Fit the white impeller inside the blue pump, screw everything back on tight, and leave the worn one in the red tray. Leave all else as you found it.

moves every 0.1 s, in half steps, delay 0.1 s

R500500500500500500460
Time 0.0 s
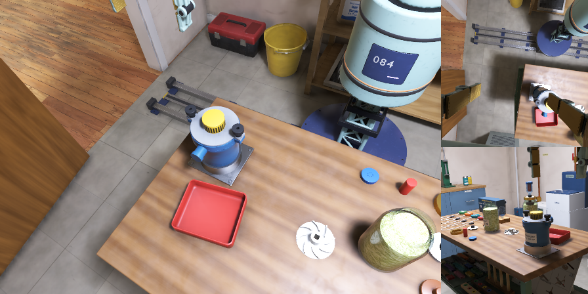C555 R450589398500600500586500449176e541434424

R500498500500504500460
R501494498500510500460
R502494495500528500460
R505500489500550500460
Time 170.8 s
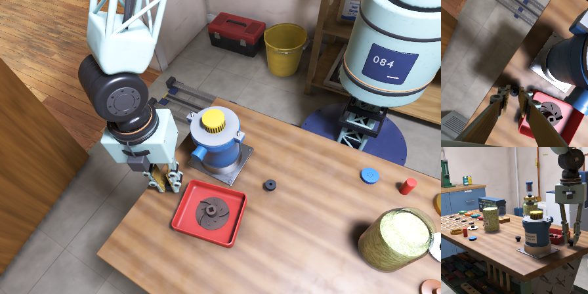C555 R448661333500600500600500493024e508483373

R500472500
R499452502500490500500
R501440503501476498500
R507430510501454498500
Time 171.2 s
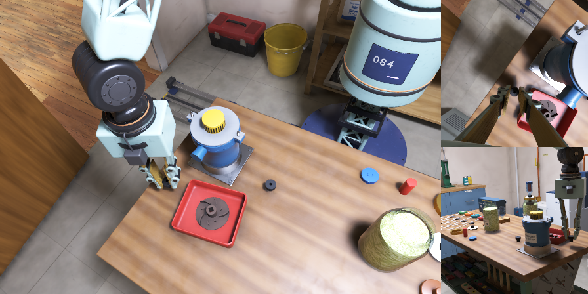C555 R448652333499600500600501502024e512477375

R512424518501436498500
R516426529501426498500
R522430538501426498500
R528438545501426498500
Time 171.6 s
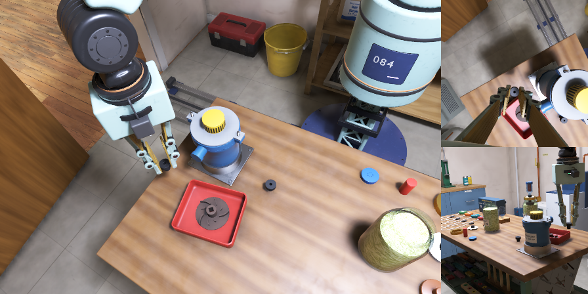C555 R451636339499600499586501551024e519465382

R532442551501424498500
R533450554503424497500
R534452557503424497500
R535456559503426497500
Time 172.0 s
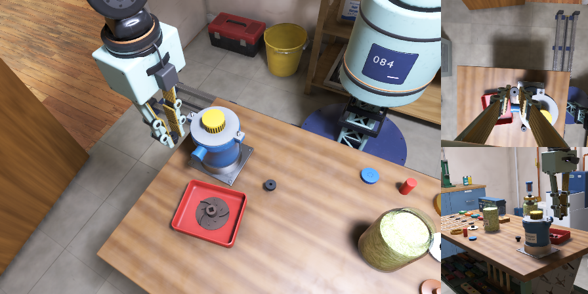C555 R458625350499600499545501589024e527453392

R537460560503426497500
R534468552503426497500
R527476543503428497500
R517490530503440497500
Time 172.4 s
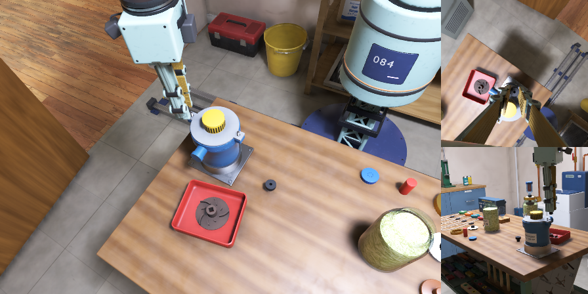C555 R465618361499600499492501600024e534444400

R510500517501456498500
R503508508501476498500
R501510503
R500508500
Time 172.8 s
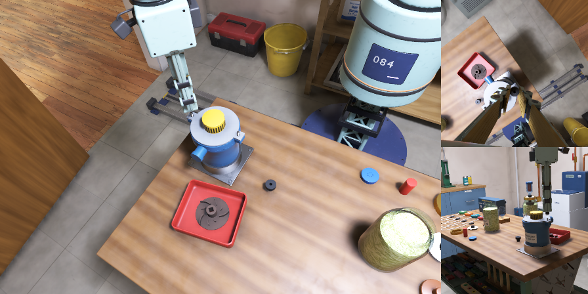C555 R466618364500600500472500596024e534444401

hold
hold
hold
hold
R500504500
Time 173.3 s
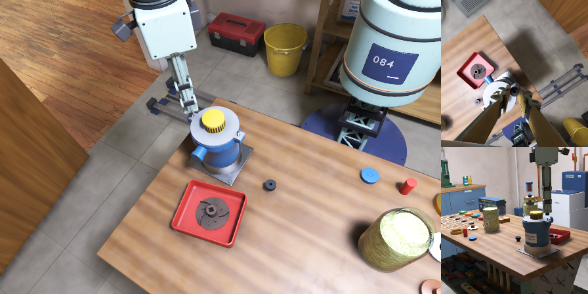C555 R466619364500600500472500596024e534445400

R500508500
R500510500
R500510500
R498512499
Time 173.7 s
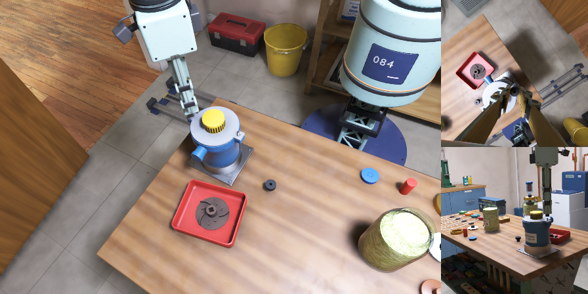C555 R466620364501600500472500596024e533445400

R498512499
R500510500
R502510501
R500508500
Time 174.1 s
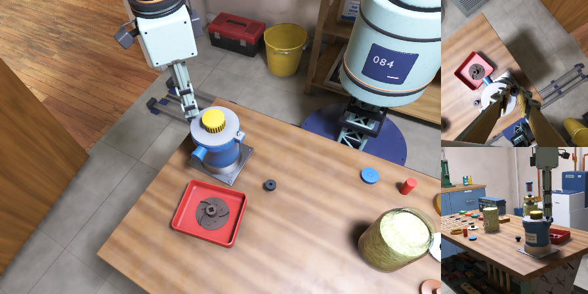C555 R466623364500600500472500596024e531447399

hold
R501500498
hold
hold
R500502500500534500500
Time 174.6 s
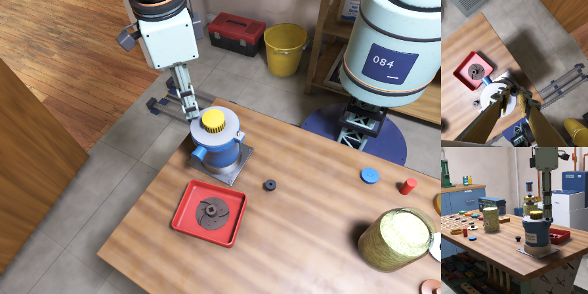C555 R466624364500600500472500596024e531447399

R501502498500568500500
R501504498500582500500
R501504498500584500500
R501504498500584500500
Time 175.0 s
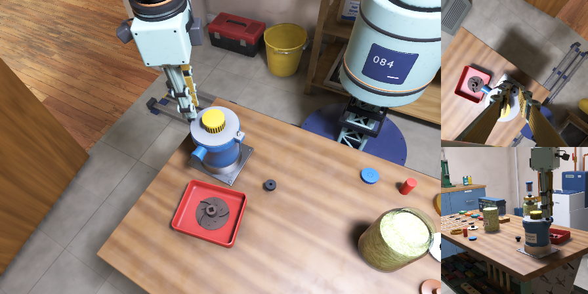C555 R466624364500600500519500598024e531447399

R501504498500582500500
R501504498500582500500
R501504498500584500500
R501504498500584500500
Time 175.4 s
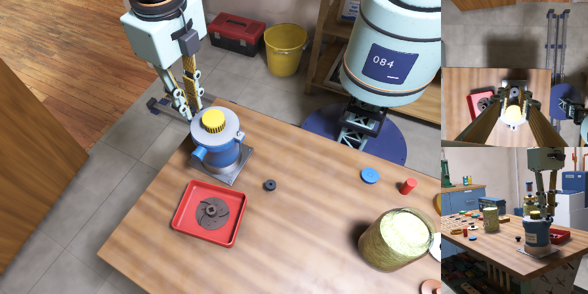C555 R466624364500600500572500569024e531447399

R501504498500584500500
R501504498500584500500
R500504500500584500500
R500504500500582500500
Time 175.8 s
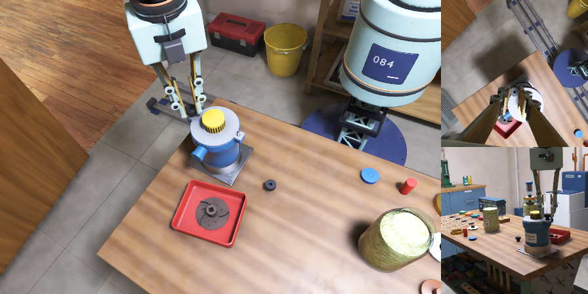C555 R466624364500600500599500514024e531447399

R501504498500582500500
R501504498500584500500
R501504498500584500500
R500504500498584499500
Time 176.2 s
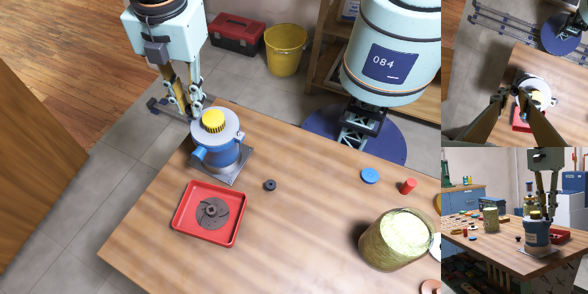C555 R466624364500600500589501454024e531447399

R500504500498582499500
R500504500500584500500
R501504498500584500500
R501504498498584499500
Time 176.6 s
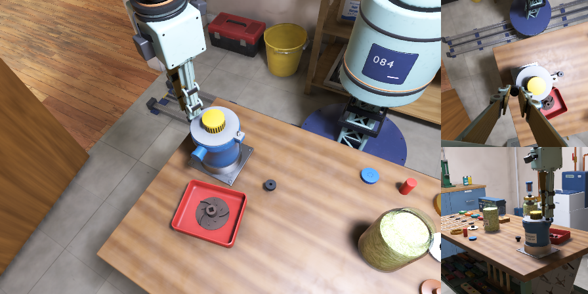C555 R466624364500600500546500411024e531447399

R501504498500582500500
R500504500500582500500
R500504500498584499500
R500504500498584499500
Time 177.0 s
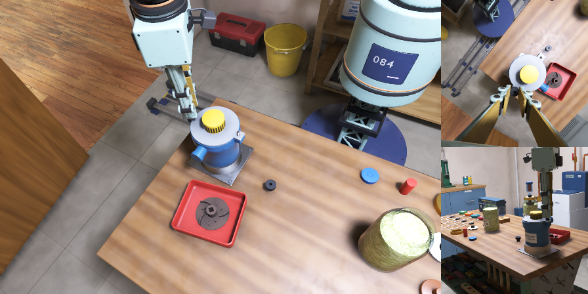C555 R466624364500600500486500401024e531447399

R501502498500582500500
R501502498500584500500
R501502498498584499500
R500502500498584499500
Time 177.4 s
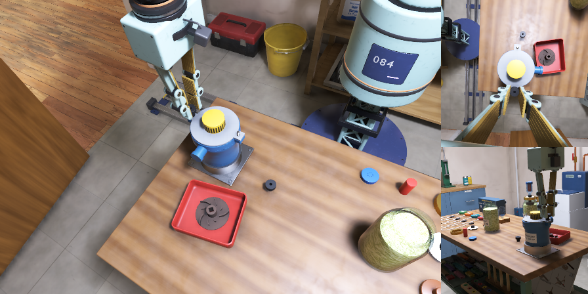C555 R466624364500600500431500428024e531447399

R501502498500582500500
R501502498500582500500
R501502498499582502500
R501500498498584499500
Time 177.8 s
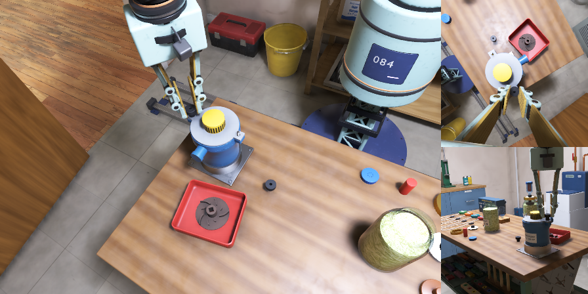C555 R466624364500600501402500481024e531447399

R501500498498582499500
R501500498499582502500
R501500498500584500500
R501500498500584500500
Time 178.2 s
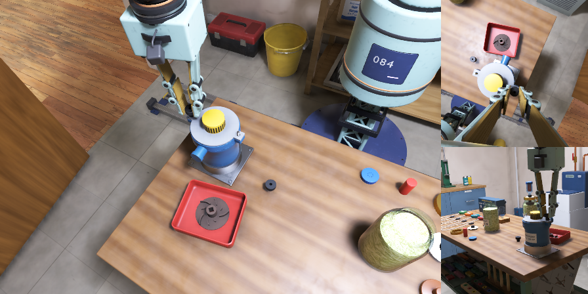C555 R466624364500600501409500541024e531447399

R501500498499572502510
R501500498500542500509
hold
hold
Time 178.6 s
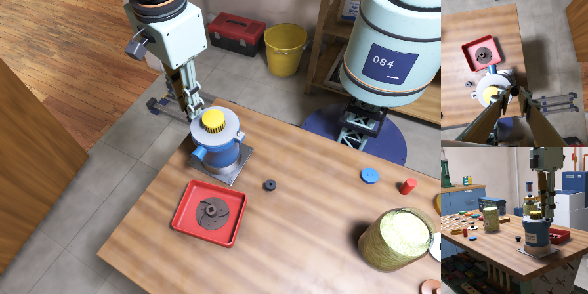C555 R466624364500600501434500575029e531447398

hold
hold
R500500500499488502500
R500500500500458500500
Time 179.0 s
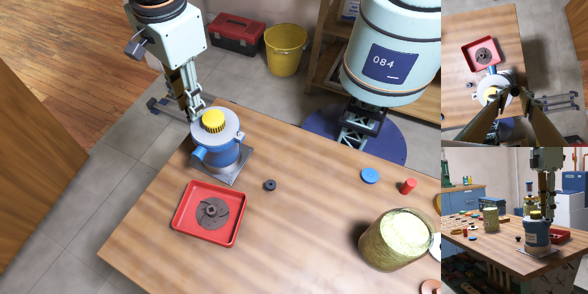C555 R466624364500600501433500574033e531447399

R500500500500430500500
R498500499500418500500
R500500500498418499500
R500500500498418499500
